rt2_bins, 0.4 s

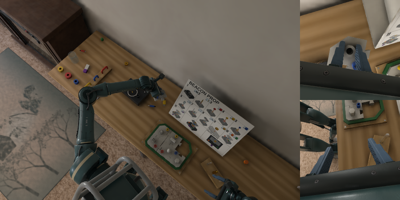R 361 -289 164, -5 70 -71, 100 8 1, 76. L 619 238 129, 41 -23 -88, -50 -87 -1, 23. Base. Camera 150 -78 1324, 30 26 -92, 64 -77 -1

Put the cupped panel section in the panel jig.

0 128 128 128 128 128 128 78 92 57 130 129 128 73 254 128 128 128
